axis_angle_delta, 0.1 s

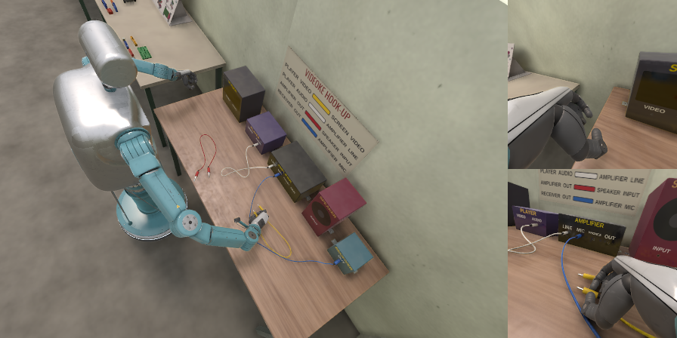R 440 -538 0, 14 53 -84, 99 -3 14, 0, tips 18 36 106, 19 57 108, 7 44 70. L 501 275 115, 45 -45 -77, -71 -71 0, 15, tips 17 -26 107, 17 -68 108, 6 -43 74. Base. Camera 76 -820 1196, 35 37 -86, 85 -51 13

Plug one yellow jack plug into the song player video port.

right position: -1.8 0.0 0.0; rotation: 0.79 -0.07 0.61 0.1; thumb: 0.0 0.6 -0.3; index: 0.1 -0.7 -0.3; middle: 0.0 0.0 -0.3
left position: 0.0 0.0 0.0; thumb: 0.0 0.0 0.0; index: 0.0 0.0 0.0; middle: 0.0 0.0 0.0
base: 0.0 0.0 0.0
